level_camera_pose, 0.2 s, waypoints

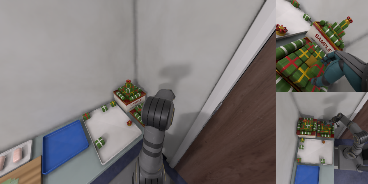R 112 540 514, 1 100 1, -64 0 77, 49, tips 12 8 105, 17 70 105, 3 70 106. Base. Camera 620, 0 59 80, 100 0 0
R528635379501600501436500577049t500500500i500500500m500500500 B500500500

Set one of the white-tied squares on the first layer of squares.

R528635379501600501436500577054t500497500i500502500m500503500
